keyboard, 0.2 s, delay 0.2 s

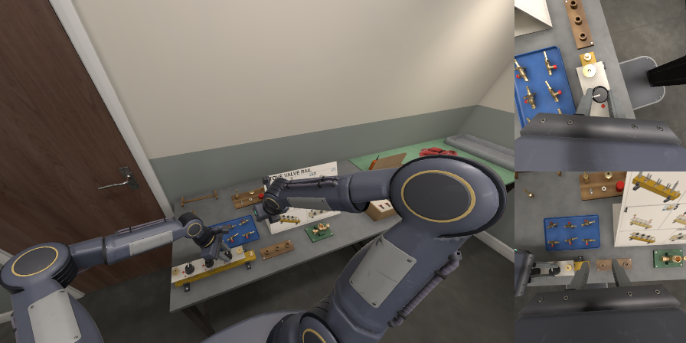R 34 553 408, -12 93 34, 94 0 35, 42. L -122 693 330, 45 89 -2, -3 0 -100, 27. Base. Head -20 39. Camera 798, 0 62 78, 100 0 0

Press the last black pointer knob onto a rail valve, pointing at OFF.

L> d1 f3 x27
